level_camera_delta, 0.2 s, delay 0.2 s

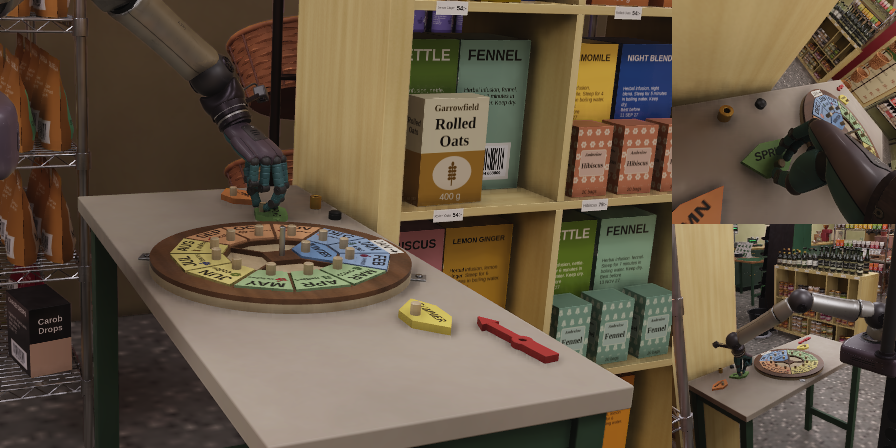R -106 408 1643, 0 100 0, 80 0 -60, 17, tips 15 31 124, 24 64 125, 6 62 126, -10 41 66, -21 39 60. Base. Camera 437, 1 26 97, 100 -5 0

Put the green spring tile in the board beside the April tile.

R500504500500500500487t500507500i500494500m500491500r500500500l500500500 B500500500
